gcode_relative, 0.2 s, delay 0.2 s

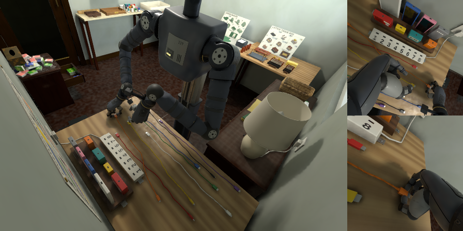R 360 -254 -3, 0 1 -100, 97 -25 0, 5, tips 18 32 106, 18 61 107, 6 44 70, -10 40 62, -21 40 56. L 394 -10 240, -9 -79 -60, -58 -45 68, 15, tips 15 -26 124, 15 -67 126, 6 -44 74, -10 -40 66, -21 -39 60. Base. Camera 708 497 856, -56 -42 -72, -69 71 12

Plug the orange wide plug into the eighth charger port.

T1 G91 G1 X1.0 Y1.9 Z13.9 A0.0 B0.0 C0.0 S0.0
T1 M100 (middle) 0.0 0.0 -1.9
T1 M100 (ring) 0.1 0.9 -1.7
T1 M100 (little) -0.3 1.3 -2.0
T2 G91 G1 X0.0 Y0.0 Z0.0 A0.0 B0.0 C0.0 S14.8
